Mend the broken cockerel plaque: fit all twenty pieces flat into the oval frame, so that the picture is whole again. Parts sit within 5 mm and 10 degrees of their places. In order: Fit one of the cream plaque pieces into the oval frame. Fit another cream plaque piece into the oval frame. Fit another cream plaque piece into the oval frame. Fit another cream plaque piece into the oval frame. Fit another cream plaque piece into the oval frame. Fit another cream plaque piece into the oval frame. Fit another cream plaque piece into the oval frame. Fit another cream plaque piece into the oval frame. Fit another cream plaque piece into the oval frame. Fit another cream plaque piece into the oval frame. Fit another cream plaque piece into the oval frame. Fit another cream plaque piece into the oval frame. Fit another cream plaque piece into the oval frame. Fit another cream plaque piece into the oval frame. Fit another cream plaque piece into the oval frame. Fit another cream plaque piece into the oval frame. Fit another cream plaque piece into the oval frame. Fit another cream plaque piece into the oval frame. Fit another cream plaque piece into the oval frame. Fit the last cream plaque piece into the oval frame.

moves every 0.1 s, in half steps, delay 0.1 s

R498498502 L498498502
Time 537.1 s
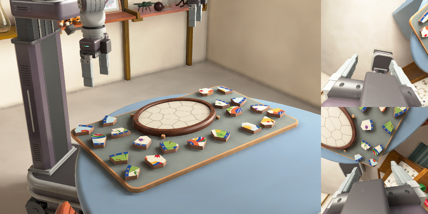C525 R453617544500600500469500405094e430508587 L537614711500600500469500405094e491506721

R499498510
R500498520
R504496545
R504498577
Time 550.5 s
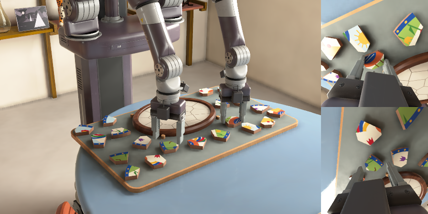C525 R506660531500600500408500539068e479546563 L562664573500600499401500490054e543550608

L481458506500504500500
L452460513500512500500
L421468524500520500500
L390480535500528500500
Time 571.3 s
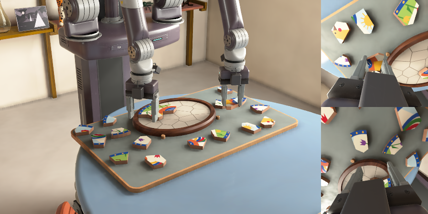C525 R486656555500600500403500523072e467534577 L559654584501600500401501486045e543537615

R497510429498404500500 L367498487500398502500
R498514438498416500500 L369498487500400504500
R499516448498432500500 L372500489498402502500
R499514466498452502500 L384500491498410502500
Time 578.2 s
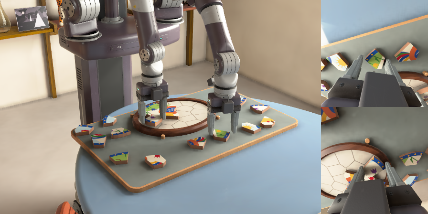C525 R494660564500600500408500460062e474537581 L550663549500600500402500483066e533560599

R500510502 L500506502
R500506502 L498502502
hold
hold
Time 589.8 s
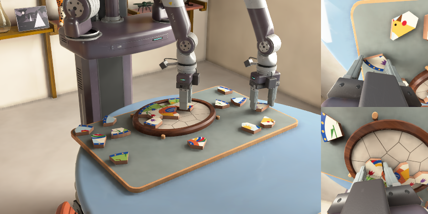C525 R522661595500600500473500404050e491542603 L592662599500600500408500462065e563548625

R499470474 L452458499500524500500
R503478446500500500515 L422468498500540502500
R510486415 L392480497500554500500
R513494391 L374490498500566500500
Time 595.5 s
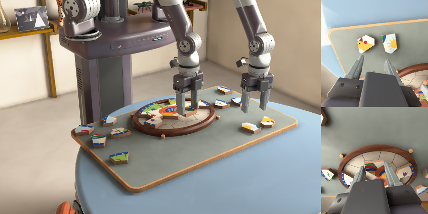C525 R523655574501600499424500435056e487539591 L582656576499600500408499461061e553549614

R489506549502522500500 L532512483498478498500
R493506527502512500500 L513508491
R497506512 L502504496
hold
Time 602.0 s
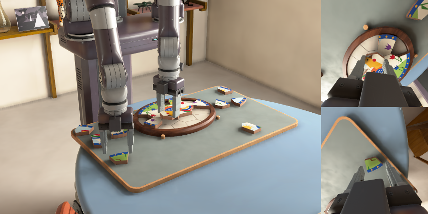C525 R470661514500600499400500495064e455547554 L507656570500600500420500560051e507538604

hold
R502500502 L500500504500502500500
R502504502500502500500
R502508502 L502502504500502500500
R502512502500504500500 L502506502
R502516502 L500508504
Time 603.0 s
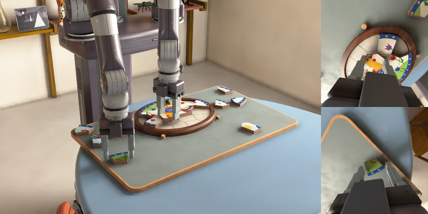C525 R470665514500600500400500498064e456550552 L507659570500600500421500561051e507540603

hold
R500498502
R500498502500500500481 L500498502498500500510
L500498502498500500505
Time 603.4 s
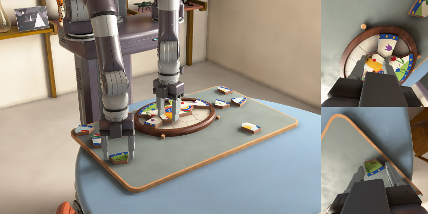C525 R470666515501600500400501498064e456551552 L507660570500600500421500561051e507541602

hold
hold
hold
hold
R500488502 L500494504
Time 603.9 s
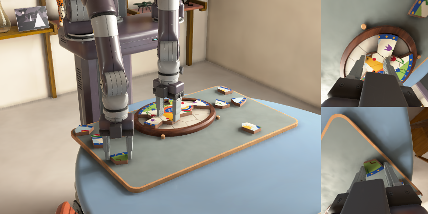C525 R470666515500600500400500498054e456551552 L507660570500600499421501561056e507541603

R500476504 L502488504
R501462508 L509480509500502500500
R506454519 L520476518500504500500
R516458542500498502500 L541478534500510500500
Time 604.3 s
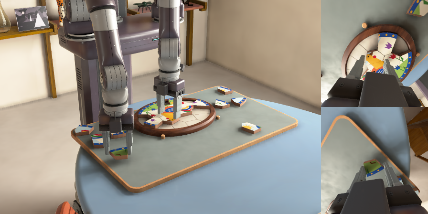C525 R470661515501600500400501498054e456547554 L508657571500600499421501562056e507539604

R525468571500496502500 L563484552500516500513
R535480598500494500500 L582490568500518500500
R539490614502494500500 L593494578500520500500
R540498623502494500500 L596498582500522500500
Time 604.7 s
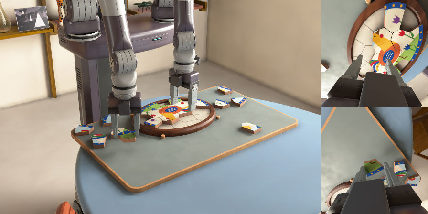C525 R476655531500600499400500494054e459538562 L522654582500600499429500570069e516533608

R542500625502494500500 L598500582502524498500
R544500627502494498500 L597504580502522498500
R544498625502494498500 L591510575500522498500
R542498625502494500500 L580514566500518498500
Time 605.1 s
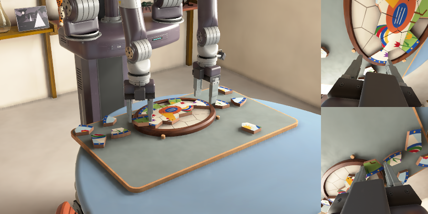C525 R485655557500600499400500490054e467533575 L542655598500600499441500581069e532531615

R542498625502494500500 L567518557500516498500
R542500625502494498500 L546516539500512498500
R540500623502494498500 L530512525
R535500612502494498500 L513508511
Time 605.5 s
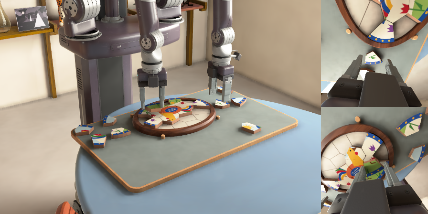C525 R494655582500600499401500486054e475530590 L555658609500600499450501586069e545533621

R533502598502494498500 L504504504500502500500
R525506573
R517508550502498500500
R507506527
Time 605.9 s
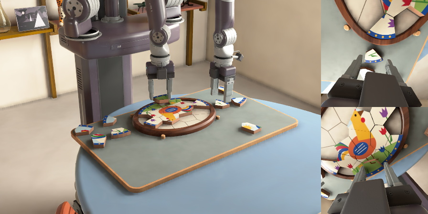C525 R500656600500600499402500483054e481531604 L556659610500600499451501587069e547534622

R503506512
hold
hold
R500500500
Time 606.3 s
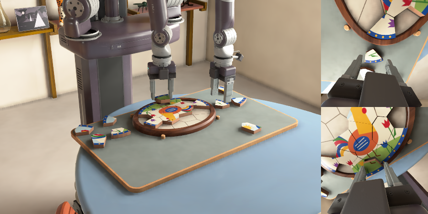C525 R501657602500600500402500482054e483532606 L556659610500600499451501587069e547534622

hold
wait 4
R496498500 L496498500
Re490502499 Le503496486
R496498500 Le505500486
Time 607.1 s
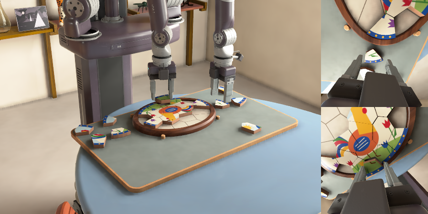C525 R501657602500600500402500482054e483532606 L556659609500600499451501587069e547534622

hold
hold
R498500502500498500500 L498502500500498500500
R498502502 L498504500
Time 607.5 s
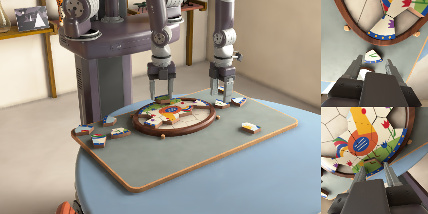C525 R501657602500600500402500482054e482533606 L556659609500600499451501587069e547534621

R498504502500498500500 L498508500500498500500
R498504502 L498512502
R500506500 L498516502
R500508498 L498516502
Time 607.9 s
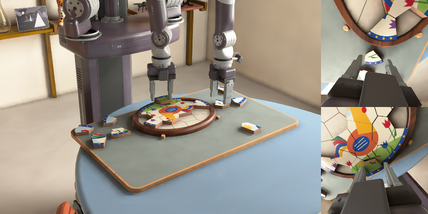C525 R500658602500600500402500481054e482533606 L555661609500600499449500586069e548536620

R498510498 L498510500
R498508500 L498506500
R498504500 L498502502
hold
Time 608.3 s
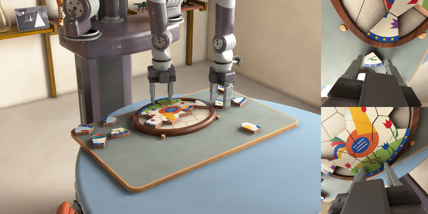C525 R501661602500600500402500481054e483535606 L555664609500600499449500586069e548539619

hold
hold
R500498502500500498510 L498498500500498500481
R500500502500500498505
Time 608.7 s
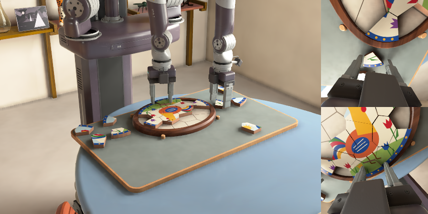C525 R501661602500600500402500481054e483536606 L555664609500600499449500586067e549539619

R498500500500500500500 L498498500500500498500
R498498500
hold
L500500500500500500500
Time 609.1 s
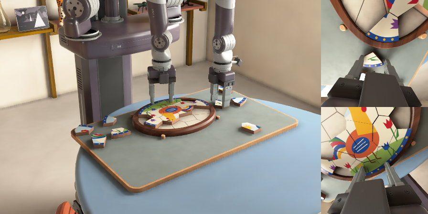C525 R501661602500600500402500481059e483536606 L555664609500600499449501586059e549539619

hold
hold
R498494500 L498490502
R498488500500498500500 L498478502
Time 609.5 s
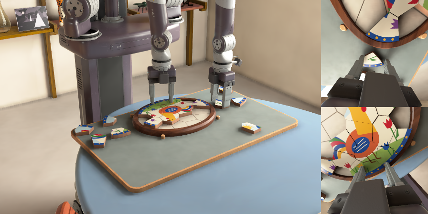C525 R501661602500600500402500481059e483536606 L555664609500600500449500586059e549539619

R491482493500492500500 L494464499500496500500
R478478482500484500504 L488456495500488500500
R454480461500466500500 L472458483500470500500
R431486441500448500500 L451468471500450500500
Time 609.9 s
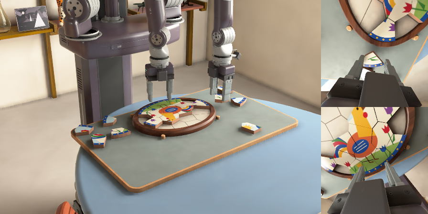C525 R498657599500600500404500472063e481533604 L554657609500600499444501583059e546533621

R413492425500432500500 L432480459500430500500
R401496420500424500500e434492437 L420492454500416500500e466494481
R395498419498420500500e430496435 L414498451500408502500e466500479
R391500423498420502500e437496427 L412498451500406500500e466502481
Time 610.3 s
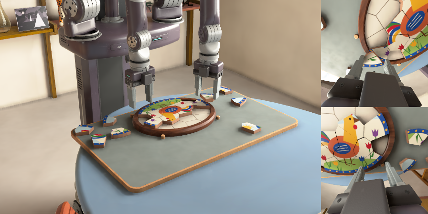C525 R480656583501600501429501430063e470530593 L540654600500600499410501543059e535529617

R388500429498422502500 L413498449502406500500e427506471
R388500431500422502500 L413498447502408500500e428508473
R388500431498422502500 L413498449500408500500e432510477
R390504437498426504500 L412498453498406500500e436512482
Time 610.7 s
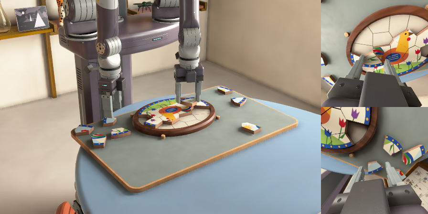C525 R457656569501600501478501402063e457529576 L522654589500600500403501477059e520530610

R403510448498436504500 L414498453498408502500e437514484
R418514458498446504500 L414498451498406502500e439514486
R443512470498462504500 L416500452498408502500e443518486
R464510482498476504500 L420500452498410502500e447518489
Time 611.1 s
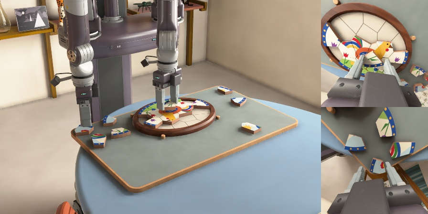C525 R439659559501600501522501402063e439532567 L504654579501600500439500421059e506532607

R483506492498488502500 L426500458498418502500
R494502497 L435502463500428502500
L450504473500446502500
R500498502 L468508483498464502500
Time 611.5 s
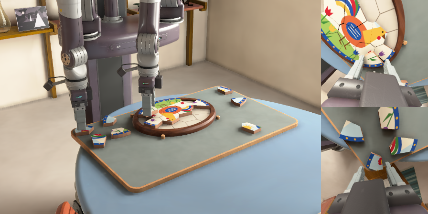C525 R435661557501600500529500404063e435534566 L489654570500600500490500400059e496536605

L483508490498480500500
L494506497500492500500
hold
L500500502
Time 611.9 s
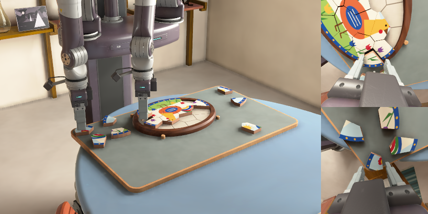C525 R435661557500600500529500404063e435534567 L486656568500600500503500400059e493539604

hold
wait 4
R502498504 L504498504
hold
hold
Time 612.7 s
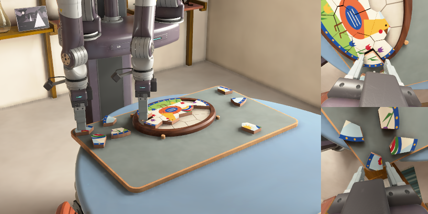C525 R435661558500600500529500404063e435534567 L486656569500600500503500400059e493539603

R502498502
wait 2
R500500504
R502504504 L502500502500498500500
R502510504500502500500 L502504502
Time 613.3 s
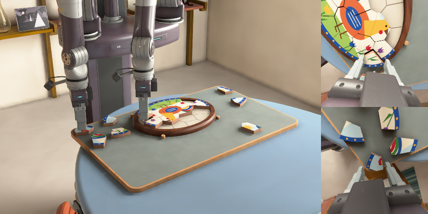C525 R435661558500600500529500404063e435534567 L486656569500600500503500400059e493539603

R502514504 L502506502
R502514502500502500500 L502506504
R502512502 L502508504
R500510502 L502508504
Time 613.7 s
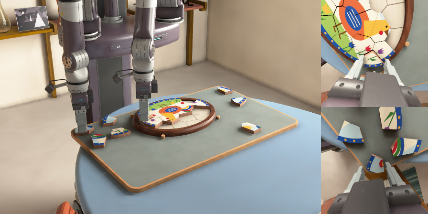C525 R436664558500600500528500404063e435537567 L486657569500600500504500400059e494540603

R500506502 L502508504
L502504502
hold
hold
